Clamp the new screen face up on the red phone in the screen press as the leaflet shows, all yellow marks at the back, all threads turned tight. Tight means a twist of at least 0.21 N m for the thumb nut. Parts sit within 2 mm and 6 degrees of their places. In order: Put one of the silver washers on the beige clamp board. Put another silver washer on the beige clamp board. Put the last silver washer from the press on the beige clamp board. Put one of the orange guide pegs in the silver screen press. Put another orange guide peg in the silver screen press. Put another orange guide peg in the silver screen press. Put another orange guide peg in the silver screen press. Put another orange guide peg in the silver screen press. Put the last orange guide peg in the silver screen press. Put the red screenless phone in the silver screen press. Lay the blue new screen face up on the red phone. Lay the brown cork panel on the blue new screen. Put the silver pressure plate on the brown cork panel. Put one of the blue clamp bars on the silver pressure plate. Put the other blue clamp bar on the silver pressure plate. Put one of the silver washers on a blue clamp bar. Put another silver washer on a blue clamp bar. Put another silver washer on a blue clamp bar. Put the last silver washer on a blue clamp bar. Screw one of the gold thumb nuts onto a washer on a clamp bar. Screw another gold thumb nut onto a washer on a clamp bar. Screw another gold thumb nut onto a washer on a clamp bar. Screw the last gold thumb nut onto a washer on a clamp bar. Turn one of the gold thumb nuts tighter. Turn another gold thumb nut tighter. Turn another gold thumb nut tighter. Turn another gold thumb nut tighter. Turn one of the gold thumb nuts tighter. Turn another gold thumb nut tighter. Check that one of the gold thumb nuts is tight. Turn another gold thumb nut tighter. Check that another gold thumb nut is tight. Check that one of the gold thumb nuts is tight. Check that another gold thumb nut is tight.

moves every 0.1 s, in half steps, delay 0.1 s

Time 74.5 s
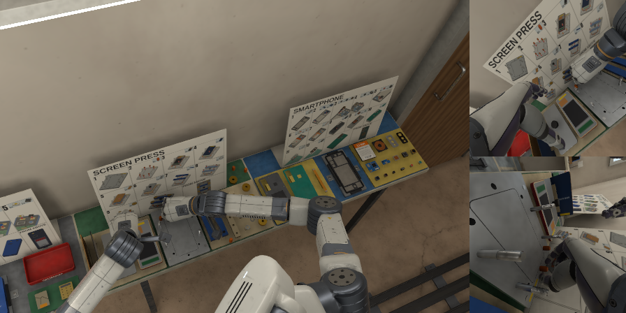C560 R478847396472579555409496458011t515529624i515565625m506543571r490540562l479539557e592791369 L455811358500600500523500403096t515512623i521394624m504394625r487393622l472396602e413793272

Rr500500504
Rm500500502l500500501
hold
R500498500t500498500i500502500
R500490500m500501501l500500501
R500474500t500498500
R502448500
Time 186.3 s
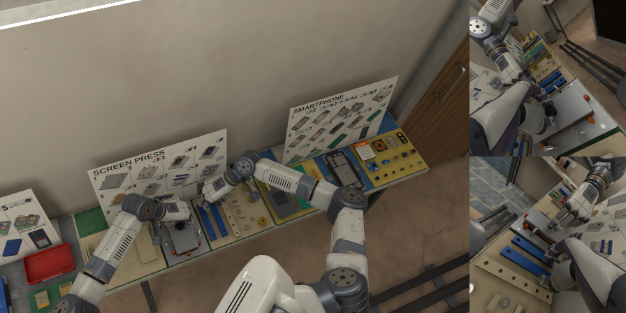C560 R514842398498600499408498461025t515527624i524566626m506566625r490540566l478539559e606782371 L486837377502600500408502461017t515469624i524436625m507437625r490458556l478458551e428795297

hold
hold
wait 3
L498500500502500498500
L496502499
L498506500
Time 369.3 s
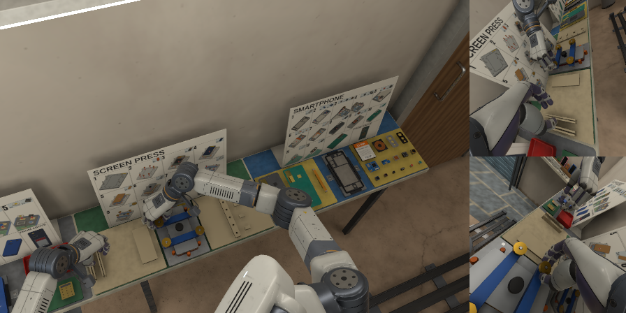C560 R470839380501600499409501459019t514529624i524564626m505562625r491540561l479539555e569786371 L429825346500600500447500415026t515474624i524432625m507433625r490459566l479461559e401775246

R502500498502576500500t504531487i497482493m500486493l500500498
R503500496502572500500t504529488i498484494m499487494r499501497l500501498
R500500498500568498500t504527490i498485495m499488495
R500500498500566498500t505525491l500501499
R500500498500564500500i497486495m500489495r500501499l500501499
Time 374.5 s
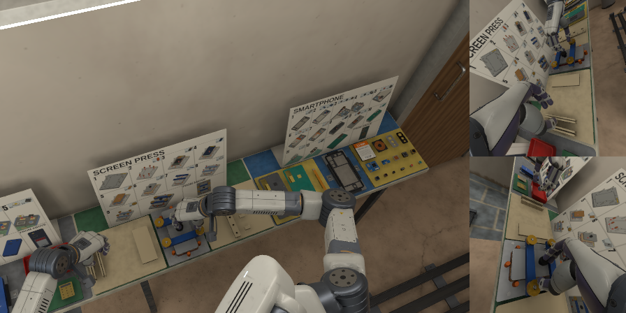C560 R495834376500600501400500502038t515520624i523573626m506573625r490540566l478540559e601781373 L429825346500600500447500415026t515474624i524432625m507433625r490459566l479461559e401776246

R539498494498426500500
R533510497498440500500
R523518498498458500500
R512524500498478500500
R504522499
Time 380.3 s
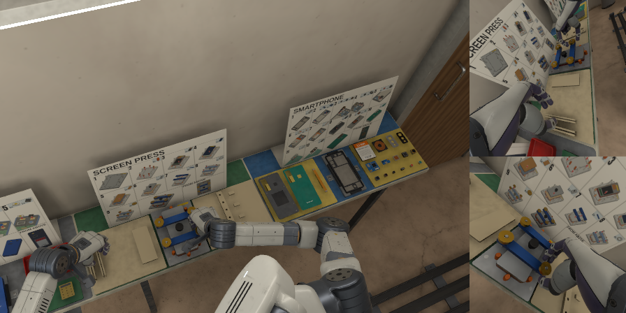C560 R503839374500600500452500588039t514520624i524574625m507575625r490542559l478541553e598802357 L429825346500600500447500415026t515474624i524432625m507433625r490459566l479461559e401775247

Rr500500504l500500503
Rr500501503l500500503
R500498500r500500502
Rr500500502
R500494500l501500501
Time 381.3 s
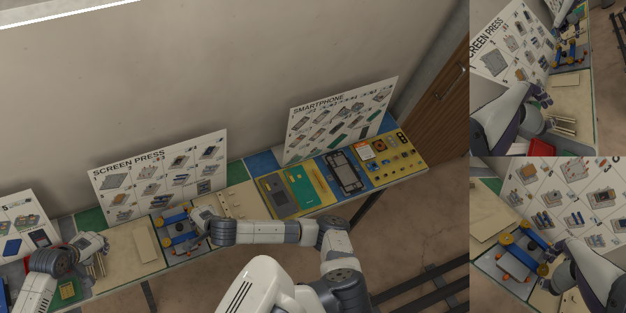C560 R502835375500600500445500583038t514520624i524573625m507573625r490541566l479540559e599799360 L429825346500600500447500415026t515474624i524432625m507433625r490459566l479461559e401775246

R489500529500430500500e535446536
R489502531500422500500
R489504529498422500500
R489502531498422500500
R489502531498424502500
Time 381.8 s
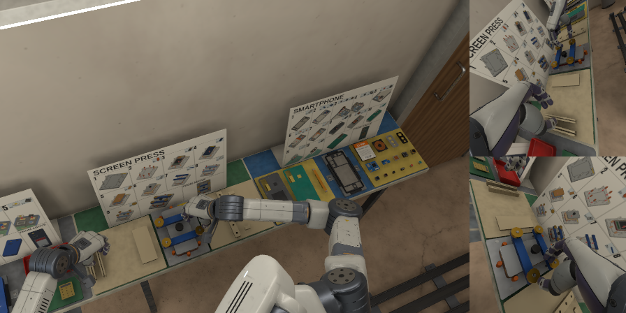C560 R499835381501600500408501538038t514520624i524573625m507573625r490541566l478539559e604786369 L429825346500600500447500415026t515474624i524432625m507433625r490459566l479461559e401775246

R489502533500422502500
R489502531500424502500
R487502530500424502500
R488504526500428500500
R491506521500440500500
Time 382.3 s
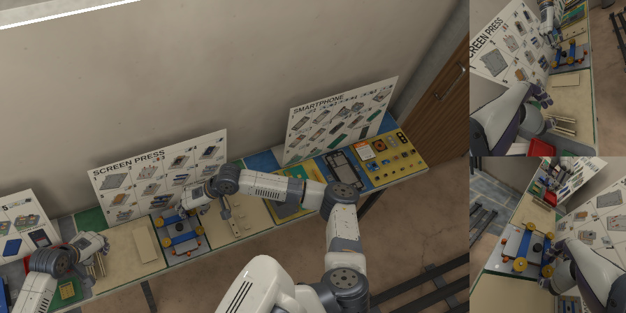C560 R497835388501600500403501476038t514520624i524573625m507573625r490541566l478539559e595779375 L429825346500600500447500415026t515474624i524432625m507433625r490459566l479461559e401775247

R494508513500458500500
R497514508
R500516502
R502516500500500500500
hold
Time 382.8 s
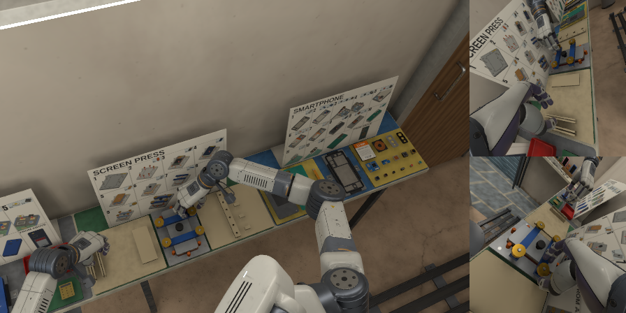C560 R495838391501600500411501454038t514520624i524573625m507573625r490541566l478539559e590780375 L429825346500600500447500415026t515474624i524432625m507433625r490459566l479461559e401775247

hold
hold
hold
R502502502500498502500
R504502503
hold
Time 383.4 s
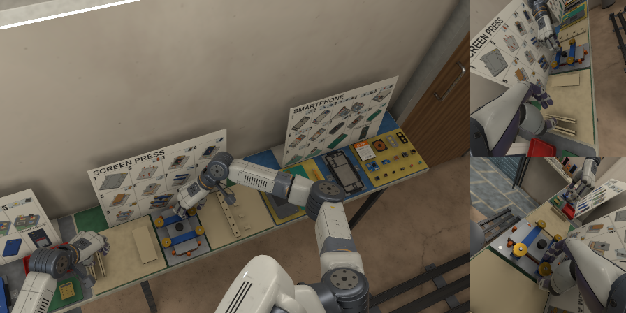C560 R496839391500600500412500453038t514520624i524573625m507573625r490541566l478539559e590781375 L429825346500600500447500415026t515474624i524432625m507433625r490459566l479461559e401775246

hold
hold
Rt501505500i500494500m500494500
Rt501511500i500488500m500488500
Rt500511500i500488500m500488500
Rt500509500i500495500m500494500
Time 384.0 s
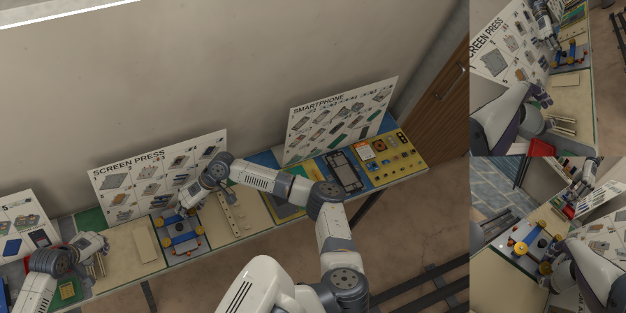C560 R496839391500600500412500453024t515527624i524566626m507566626r490541566l478539559e590781375 L429825346500600500447500415026t515474624i524432625m507433625r490459566l479461559e401775246

Rt501511497i499495498m499494497r500500499l501500499
Rt503525490i498488495m499488493r500500497l501500497
R502500502500506500500t503528488i498485494m499486492
R500498500500532500500t503522492i498488496m500488495r500500497l501500497
R500498500500560500500t503522492i498488496r500500497l501500498
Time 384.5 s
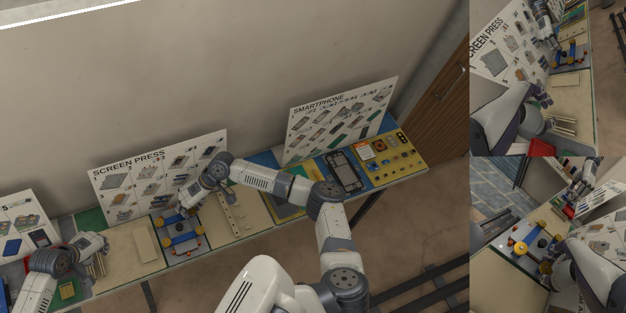C560 R496839391500600500411500455020t515529623i524565625m506564625r490541563l479539557e591781375 L429825346500600500447500415026t515474624i524432625m507433625r490459566l479461559e401775246

R502498498500574500500l500500498
R502498498500574500500t504524491i498487495m499488494r500500497l500500498
R500498498500572500500t504526490i497486495m499487494l500500498
R500498498500566500500t505529488i497484494m499485493r500501497l500501498
R500498498500564500500t505532486i497482493m499483492
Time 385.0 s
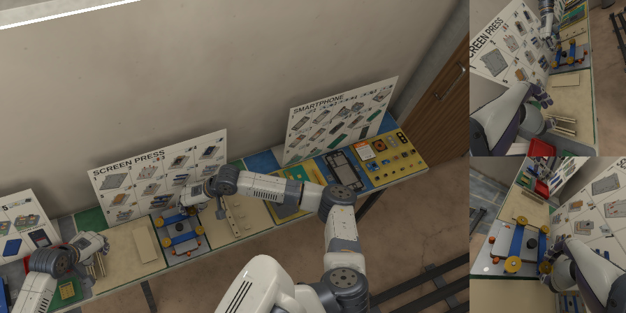C560 R496839391500600499401500512020t514529623i524565625m506564625r490540559l479539553e600783372 L429825346500600500447500415026t515474624i524432625m507433625r490459566l479461559e401775246

R500498498500562500500l500501499
R498498498500564500500r499501498l500501499
R498498498502564500500
R498498500502562500500
R498498500500560498500e472528485
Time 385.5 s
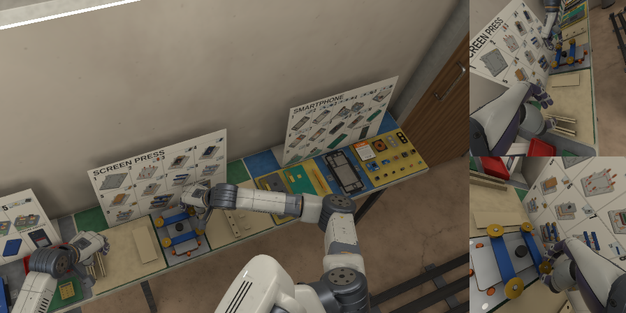C560 R496839391499600500420500560020t514529623i524564625m506564625r490542556l478541551e598791367 L429825346500600500447500415026t515474624i524432625m507433625r490459566l479461559e401775246

R498498500500558498500
R498498500500558498500
R498498500500558500500t508532486r500501500l500501500
R500498500500558500500
R500498500500558500500
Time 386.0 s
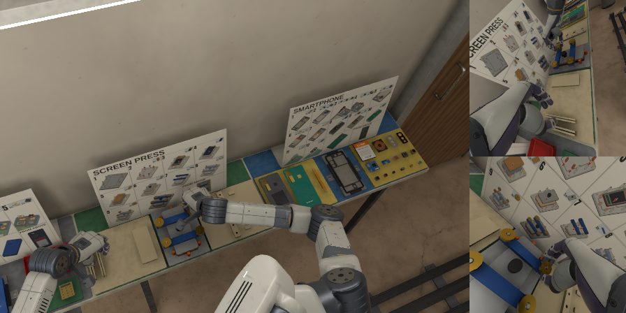C560 R496839391499600500457500590020t513529623i524564625m506564625r490542556l478542551e590798363 L429825346500600500447500415026t515474624i524432625m507433625r490459566l479461559e401775246

R498498500500558498500e445518487
R498498500500556498500
R498498500500552498500
R498498500500534500500
Rt510533485
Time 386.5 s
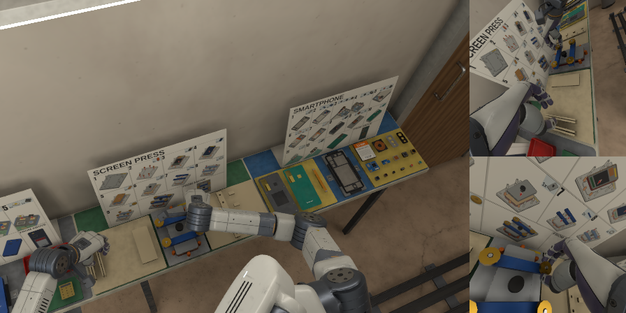C560 R496839391499600500500500600020t512529623i524564625m506564625r490543556l478542551e578802359 L429825346500600500447500415026t515474624i524432625m507433625r490459566l479461559e401775246

hold
hold
Rt505518495i498491498m499491497
Rt499500500i500499500m500500501
Rt499498500i500502500m500502500
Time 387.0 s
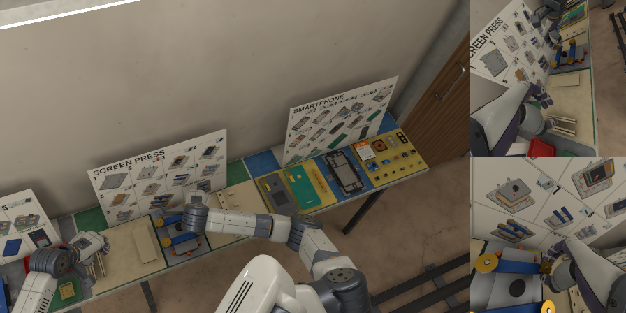C560 R496839391499600500503500600021t513529624i524564625m506565625r490543556l478542551e578802359 L429825346500600500447500415026t515474624i524432625m507433625r490459566l479461559e401775246

R500498500t500497499i500504499m500504499
Rt501493500i500508500m500507499r500499502l500499501
Rt503493501m500507500r500499504l501498505
Rt502496501i499504501m500504501r500499503l500499503
Rt502499500m500501500r500499506l501498503
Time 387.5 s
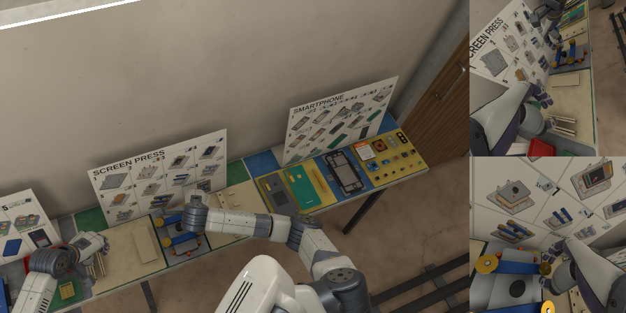C560 R496839391499600500503500600037t514520624i525572625m506573625r490542559l478540554e578802359 L429825346500600500447500415026t515474624i524432625m507433625r490459566l479461559e401775246

Rt501501500l501498503
Rr500499505l501499503
Rr500500502
R500498500r500500502l500500502
R500492500
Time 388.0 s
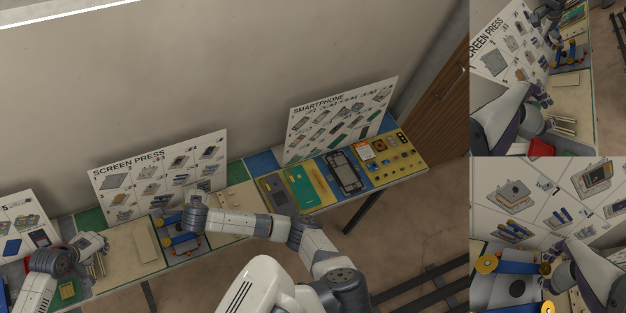C560 R496839391499600500503500600037t515521624i524573626m506573625r490540565l479539558e578802359 L429825346500600500447500415026t515474624i524432625m507433625r490459566l479461559e401775246

R500482500
R497480495500490500500
R490488486500470500500
R484496475500448498500
R480498471500434500500e540482519
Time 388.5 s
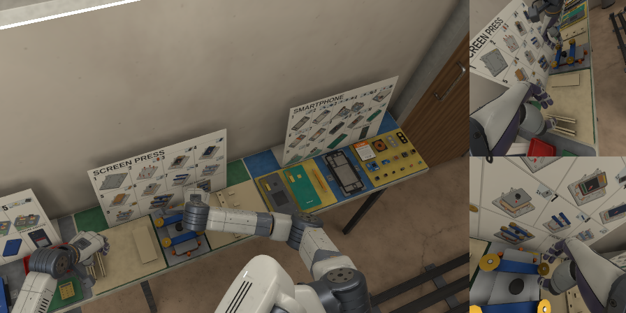C560 R494836389500600500491500600037t515521624i524573626m506573625r490540566l478539559e581800361 L429825346500600500447500415026t515474624i524432625m507433625r490459566l479461559e401775246

R477496466500426500500e543476523
R477496466498424500500
R477496466498422500500
R477496466500422502500
R477496466500422502500
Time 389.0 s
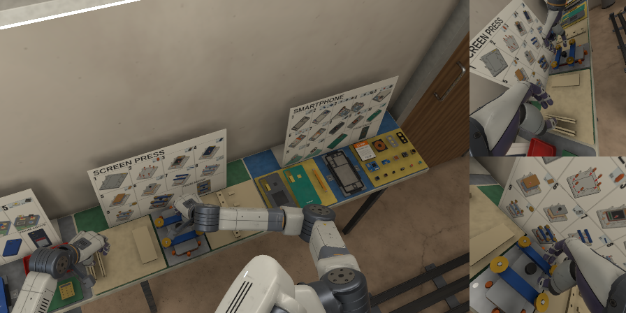C560 R489835381501600500435500576037t515521624i523573626m506573625r490540566l478539559e589795366 L429825346500600500447500415026t515474624i524432625m507433625r490459566l479461559e401775246

R475498466500422502500
R475496468498422500500e505458529
R475496466498422502500e495458530
R477496468498424502500e487460528
R477498466500422502500
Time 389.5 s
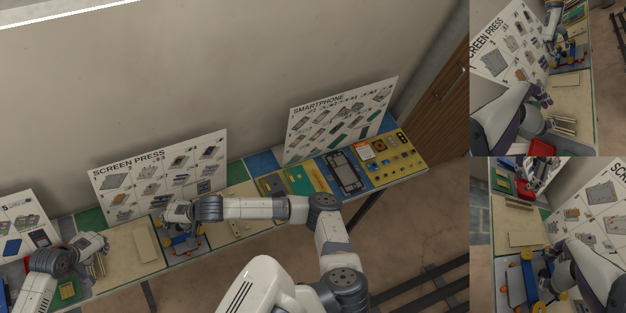C560 R483834373500600500402500521037t515521624i523573626m506573625r490540566l478539559e589786372 L429825346500600500447500415026t515474624i524432625m507433625r490459566l479461559e401775246

R477496466500422500500
R475498466500422500500
R478504470498432500500
R483514477498448500500
R490520486500468502500
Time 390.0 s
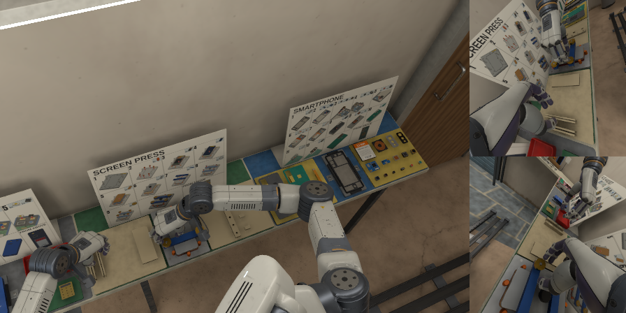C560 R478834365500600500408500462037t515521624i523573626m506573625r490540566l478539559e580781375 L429825346500600500447500415026t515474624i524432625m507433625r490459566l479461559e401775247

R495522493500486500500
R498520498
R500514500
hold
hold
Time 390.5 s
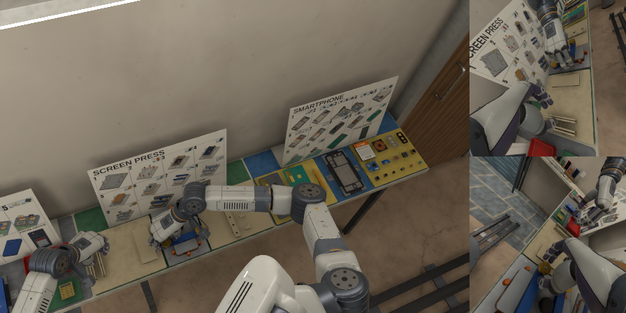C560 R477839364500600500412500453037t515521624i523573626m506573625r490540566l478539559e578783374 L429825346500600500447500415026t515474624i524432625m507433625r490459566l479461559e401775247

hold
hold
Rt500512500i500488500m500489500
hold
Rt500505500i500495500m500495500
Rt501510497i499496498m500497498r500500499l501501499
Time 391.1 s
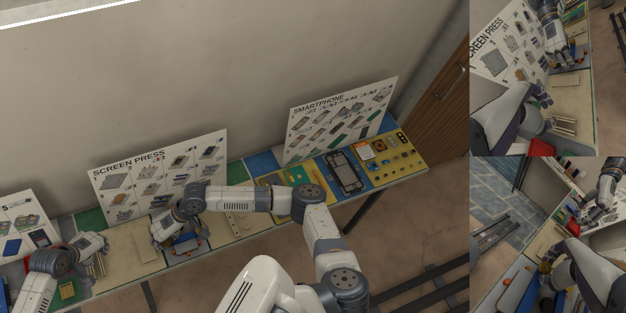C560 R477839364500600500412500453024t515527625i524565626m506566626r490540566l478539559e578783374 L429825346500600500447500415026t515474624i524432625m507433625r490459566l479461559e401775246

Rt503524491i498489495m499491495r500500497l501501498
Rt504536484i497482493m499485492l501500497
R500500500500516500500m499485493r500500497l501500497
R500500500500546500500t503534485i498481493m500483493r500500497
R498500502500570500500r500500497l500500498
